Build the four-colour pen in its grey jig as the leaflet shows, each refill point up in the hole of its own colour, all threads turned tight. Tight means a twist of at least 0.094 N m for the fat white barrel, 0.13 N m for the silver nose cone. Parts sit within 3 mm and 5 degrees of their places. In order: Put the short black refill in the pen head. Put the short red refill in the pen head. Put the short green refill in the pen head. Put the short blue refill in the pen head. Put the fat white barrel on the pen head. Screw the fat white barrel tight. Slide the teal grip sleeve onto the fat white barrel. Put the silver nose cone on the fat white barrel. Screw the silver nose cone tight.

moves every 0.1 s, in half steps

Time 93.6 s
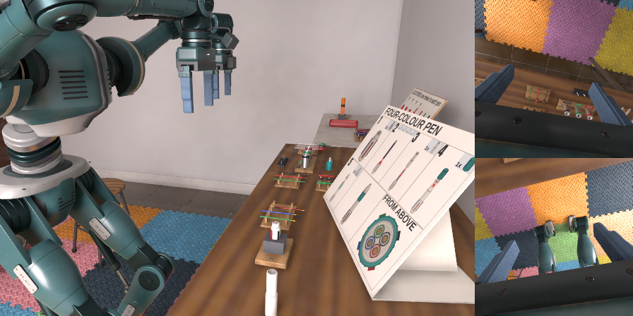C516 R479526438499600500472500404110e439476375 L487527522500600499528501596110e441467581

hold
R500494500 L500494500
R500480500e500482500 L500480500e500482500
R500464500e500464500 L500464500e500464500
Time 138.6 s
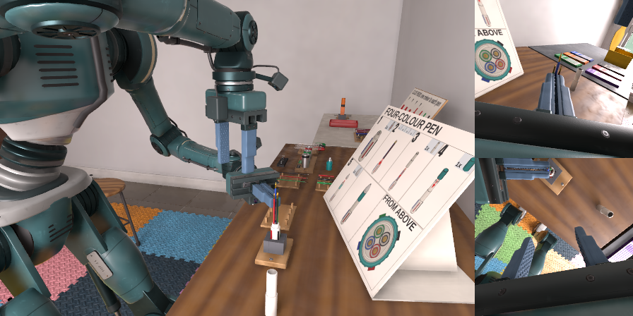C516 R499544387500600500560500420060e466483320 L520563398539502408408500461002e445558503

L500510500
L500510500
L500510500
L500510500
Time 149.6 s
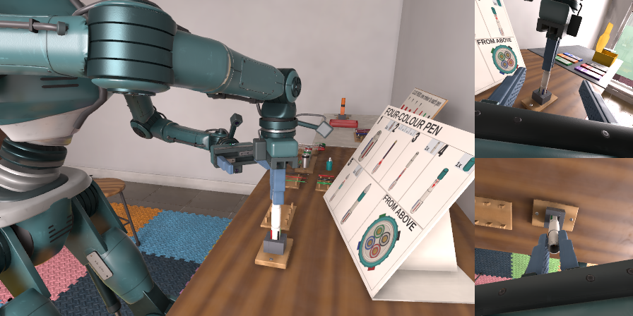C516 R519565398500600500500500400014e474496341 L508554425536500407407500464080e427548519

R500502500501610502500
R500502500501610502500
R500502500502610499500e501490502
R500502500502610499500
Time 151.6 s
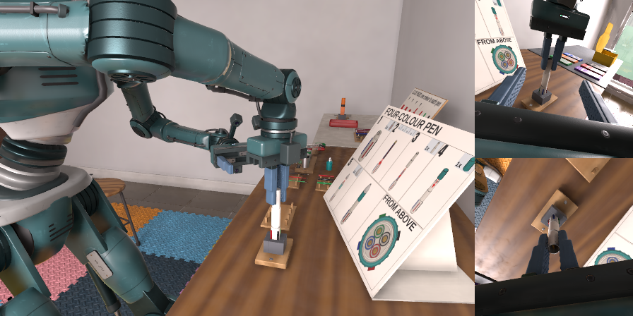C516 R519566398500600500588500548014e474493342 L508554425536500407407500464080e426547518

R501502502503610501500
R501502502503604501500
R501502502500580500500
R500502500500552500510
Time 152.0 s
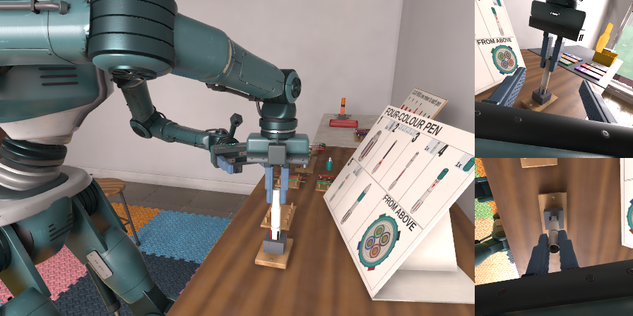C516 R519566399500600500598500481014e474492342 L508554425536500407407500464080e426547518

R500502500500526500507
hold
hold
R502500499502492499500
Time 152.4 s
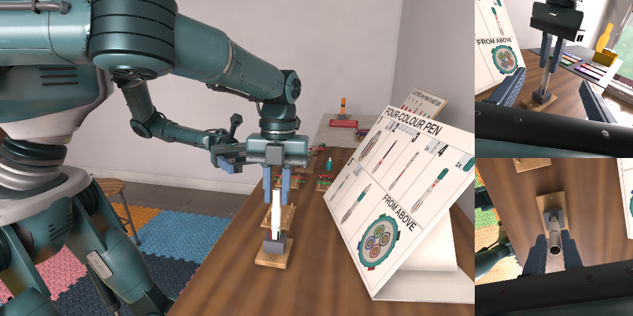C516 R519566399500600500597500475021e474492342 L509554425536500407407500464080e426547518

R502500499500452500500
R500500500500408500500
R500500500500390500500
R499500498500386500500
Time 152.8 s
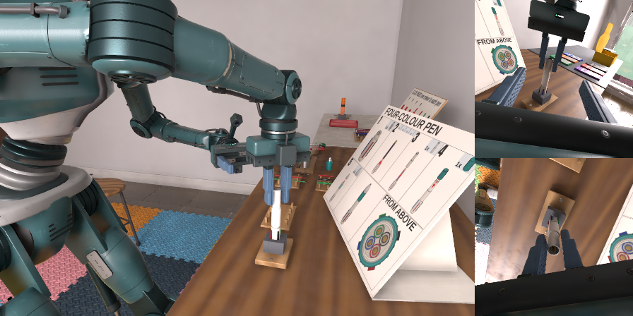C516 R519566398500600500591500542021e474493342 L509554425536500407407500464080e426547518

R500500500500386500500
R500500500500386500500
R500500500499384498500
R500500500499386498500
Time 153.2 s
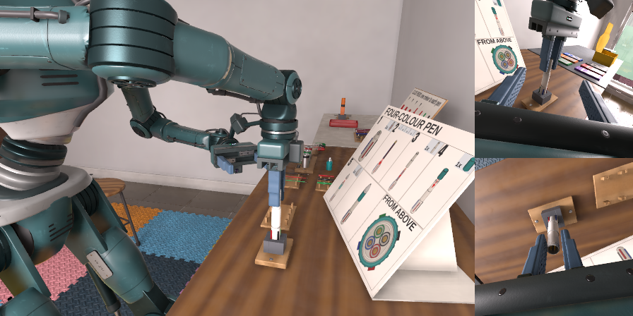C516 R519566398500600500526500597021e474494341 L509554425536500407407500464080e426547518

R500500500500388500500
R500500500500386500500
R502500499499386498500
R500500500499386498500
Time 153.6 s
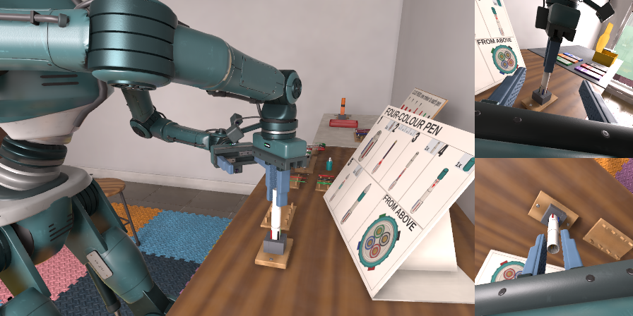C516 R519566398500600500443500582021e474495341 L509554425536500407407500464080e426547518

R499500498498386501500
R499500498498386501500
R501500502500388500500
R501500502500386500500
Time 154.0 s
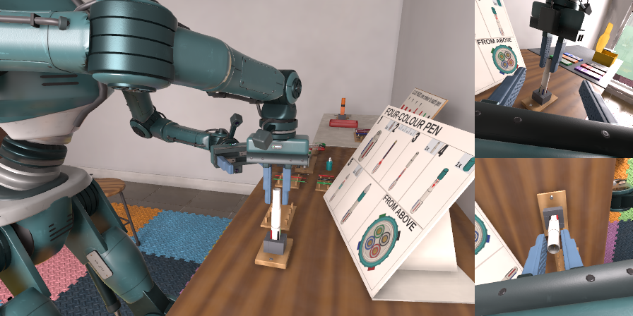C516 R519566398500600499400500509021e474495341 L509554425536500407407500464080e426547518

R500500500500386500500
R500500500500386500500
R500500500500386500500
R500500500500386500500
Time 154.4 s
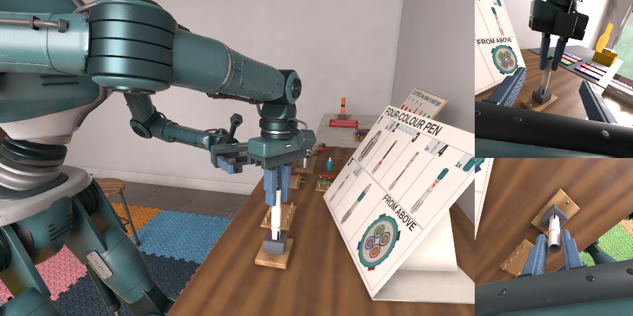C516 R519566398500600500429500429021e474496341 L509554425536500407407500464080e426547518

R500500500500386500500
R500500500499392498500
R500500500499418498500
R500500500500448500489
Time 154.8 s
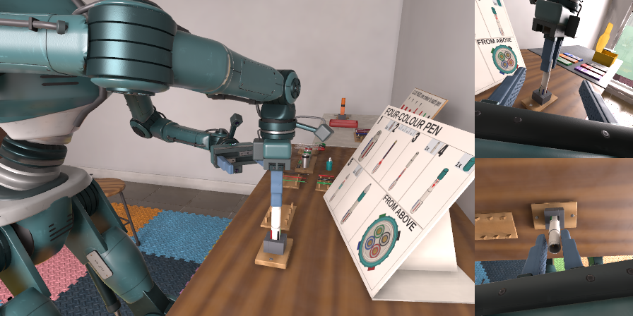C516 R519566398501600500492500400021e473496340 L509554425536500407407500464080e426547518

R500500500500474500500
hold
hold
hold
